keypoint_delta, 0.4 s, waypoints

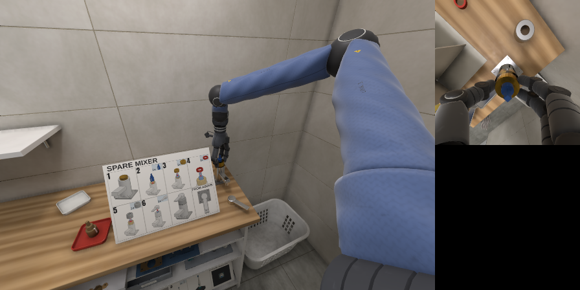R 12 484 710, 0 100 1, 47 -1 88, 41, tips 0 -34 177, 15 29 178, -15 29 178. Base. Camera 615, 0 48 88, 100 0 0

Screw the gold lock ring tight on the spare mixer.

R500501501499500524503499477t500530489i500480494m500480493 B500500500
